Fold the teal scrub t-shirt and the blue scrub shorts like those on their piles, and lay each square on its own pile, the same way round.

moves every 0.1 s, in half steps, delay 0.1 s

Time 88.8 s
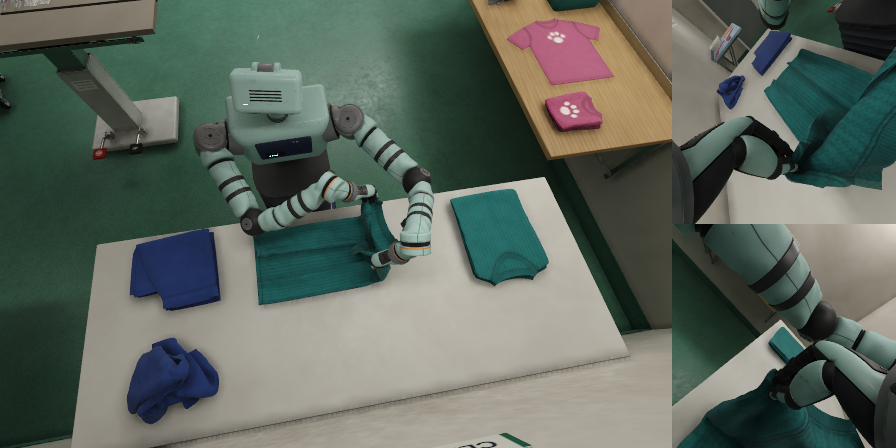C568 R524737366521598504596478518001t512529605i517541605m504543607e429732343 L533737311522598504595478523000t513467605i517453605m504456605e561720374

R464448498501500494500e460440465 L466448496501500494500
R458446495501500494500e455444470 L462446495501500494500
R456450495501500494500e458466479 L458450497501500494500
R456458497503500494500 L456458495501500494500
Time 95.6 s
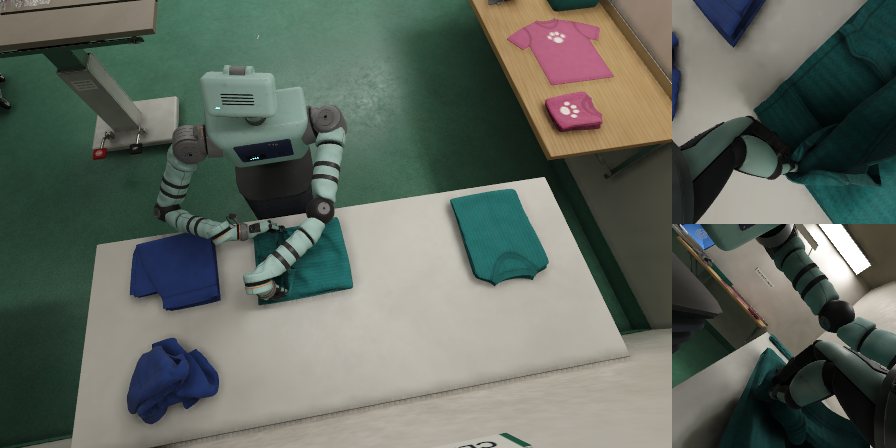C568 R442775351556582510581443515001t512529605i517541605m504544607e336771371 L452775294566575512569434530000t513467605i517454605m504456605e485727351

hold
hold
Rt506537479i498479488m501485491 Lt505464478i499521489m500511494
R500496502500500502500t503520492i499494496m500498496 L500496502t502482491i500508496m500500498
R498496502t501497499i500513501m500512498 Lt500506499i500492500m499487500
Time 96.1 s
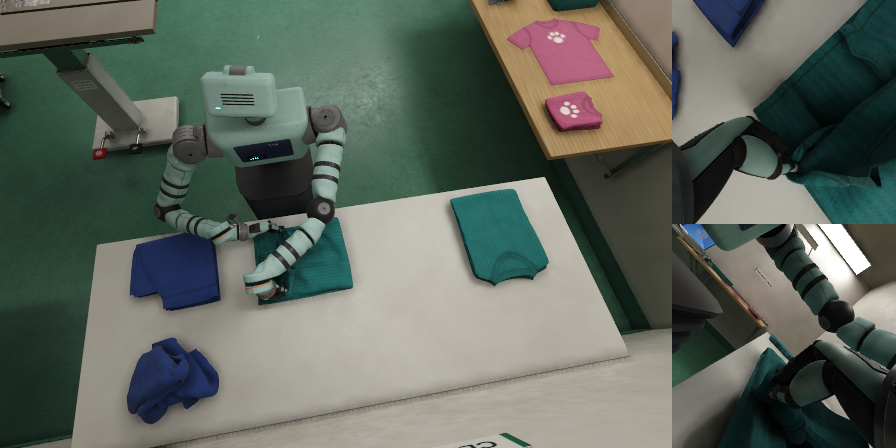C568 R442775351556582510581443515001t512529605i517541605m503544607e336771371 L452775294565575512569434531000t513467605i517454605m505456605e485727351

R498496502500500502500t500488500i500519501m500514499 L500496504t499515500i500486501m498484501
Rt501485500i501519500m500516499 L500496504t499518500i500485501m498484501
R500494502500500502500i501511500m500509500 Lt499513500m499492501
Rt500496500i500503500m500504500 L502496502t500505500i500497500m500498500
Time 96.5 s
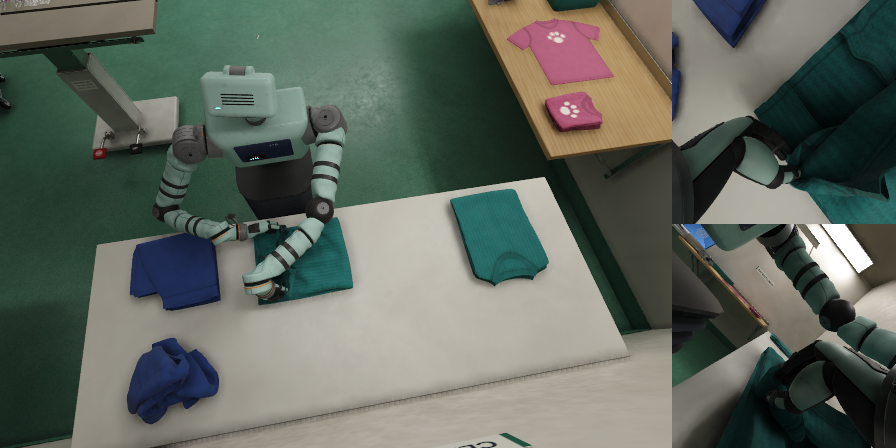C568 R441775351555583510582444515023t513522604i517558606m503557605e336771371 L451775294565575512569434531024t513478605i518442605m504441605e484727351

R500496502498500502500 L500496502
R498496502m500499500 Lt500499500i500501500
R498496502500500502500
L502496504
